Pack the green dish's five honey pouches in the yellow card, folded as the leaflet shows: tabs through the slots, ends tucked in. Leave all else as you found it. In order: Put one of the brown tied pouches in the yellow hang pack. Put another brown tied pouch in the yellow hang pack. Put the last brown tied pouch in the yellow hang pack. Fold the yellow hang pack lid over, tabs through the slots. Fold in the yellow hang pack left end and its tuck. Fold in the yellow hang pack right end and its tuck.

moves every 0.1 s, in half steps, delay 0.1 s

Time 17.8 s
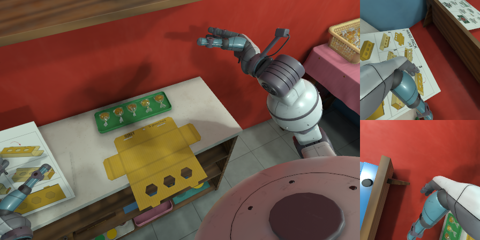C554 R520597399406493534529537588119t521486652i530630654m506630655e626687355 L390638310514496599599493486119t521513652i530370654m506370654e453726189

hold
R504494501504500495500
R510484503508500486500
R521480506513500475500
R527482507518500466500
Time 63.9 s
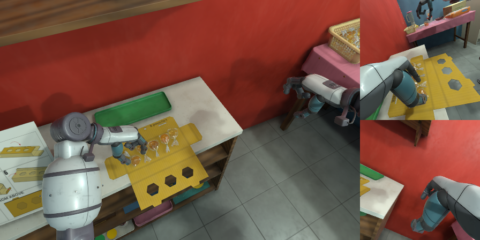C554 R594644374476593528465465587042t522513651i523596643m508554593e728630313 L458676339517598486422504438025t521474654i522410655m509445593e445668233

R473506499498494499500i501496497e467552527 L502496497500492497500
R457510500498492496500t501504493e445576543 L502498494499486494500
R437512497496490495500t500503498i500497500e421590558 L503498490497478490500
R424514495496488495500t500503500 L505502486497474488500
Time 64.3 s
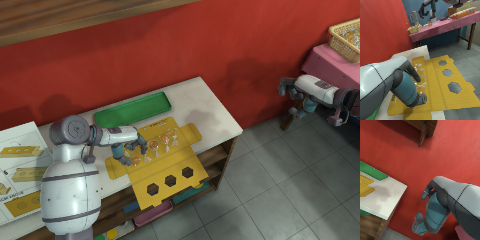C554 R587646373476594525459467585027t524525633i525590635m508554593e716645323 L459675338521597487428506431025t521474654i522410655m509445593e445670229

R412516496496486492500t500499502 L502502484498468486500
R395520496496482489500t500502500 L503502480498460483500
R378522493496478489500 L500500480497454480500t500503500i500498500
R370524492496478489500 L494504481496452479500
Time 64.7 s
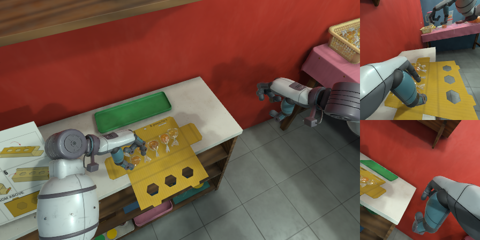C554 R567649372479596520448472581024t524527634i525588635m508554593e691660337 L460675335534594492448511415025t521474654i522410655m509445593e444676217

R370524492494478488500 L489502482496452479500
R372524493493478490500e367520547 L485502484497452480500
R372524493494478491500e374512537 L481502486497452480500
R372524493494478491500 L479502484497452480500
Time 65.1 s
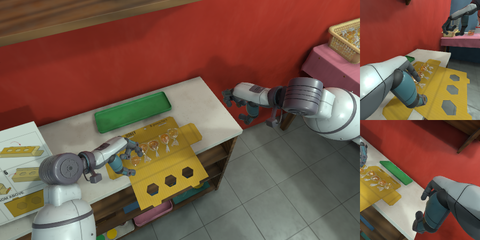C554 R540655370485598512433481572023t524528633i525588635m508554593e662665347 L458675332548588503482513402029t521476653i522408655m509445593e444682204

R372524493494478491500 L478502486497452480500
R374524495494478491500 L479502484496452479500
R374524495494478491500 L481502486496452479500
R374524495494480491500 L481502486497452480500
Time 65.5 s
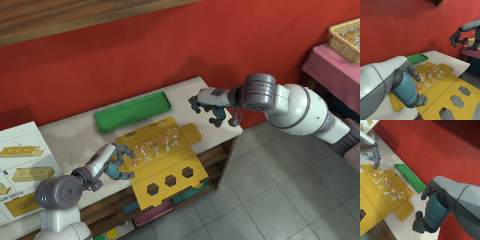C554 R517659368491599507423488563023t524528633i525588635m508554593e642666350 L454675330556581517514511402029t521476653i522408655m509445593e445685194

R372526493496480492500e385484503 L481504488497454480500
R372526493496478492500 L480508490496456482500
R372526496494478491500 L484514495496462485500
R372526496494478491500 L486524502498470489500
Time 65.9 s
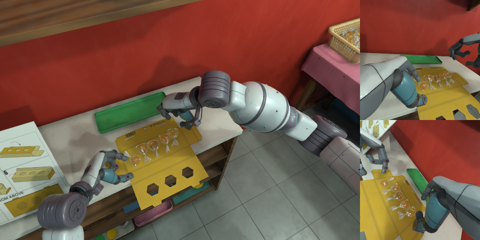C554 R491664366498600502413497550023t524528633i525588635m508554593e617663350 L450676328558574534546504411029t521476653i522408655m509445593e447688183

R374526497495480494500 L486534509499480492500e511514488
R376530499495482494500 L488544516498488496500
R384534505496484495500 L491538516
R395540513498488496500 L496524509
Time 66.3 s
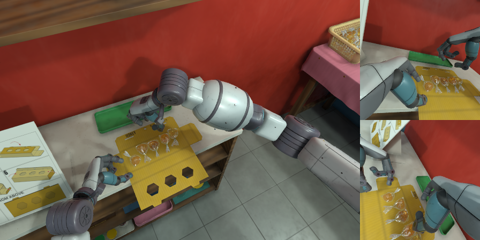C554 R462670364507600498406507535023t524528633i525588635m508554593e585655344 L447683330557571542560499420029t521476653i522408655m509445593e450692181

R410546522498494499500
R422552526
R439558527
R460562523
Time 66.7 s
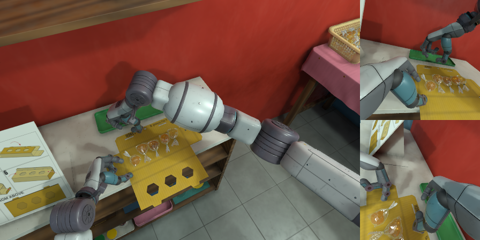C554 R443679368510599496405511530023t524528633i525588635m508554593e568650336 L447685331556571543560500420029t521476653i522408655m509445593e451692181

R480554517e488510489
R493530510
hold
hold
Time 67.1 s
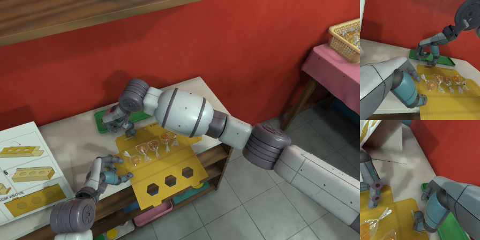C554 R439687370509600497405510530023t524528633i525588635m508554593e566651334 L447685331556571543560500420029t521476653i522408655m509445593e451692181

hold
hold
hold
R500502503
